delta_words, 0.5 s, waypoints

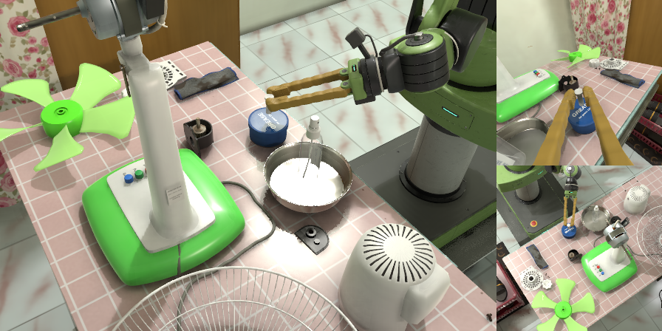R 49 551 700, -93 35 9, 9 -4 100, 14. Camera 643, 0 72 69, 100 0 0

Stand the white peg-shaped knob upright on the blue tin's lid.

R right 1 down 12 away 1 tipaway 0 close 14
